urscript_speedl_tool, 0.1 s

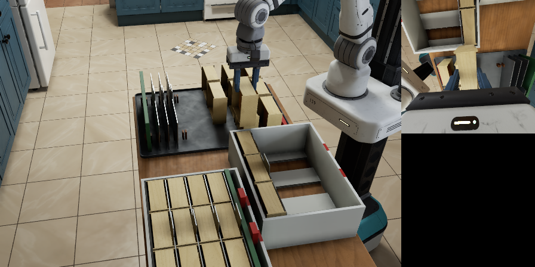R 128 634 1033, -1 100 0, -99 -1 -17, 39. Base. Camera 876, 0 62 79, 100 0 0

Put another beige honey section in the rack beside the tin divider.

speedl(in_tool([0.223, -0.111, -0.003, 0.00, 0.00, 0.00]), a=5)
rq_move(179)
set_base([0.000, 0.000, 0.00])
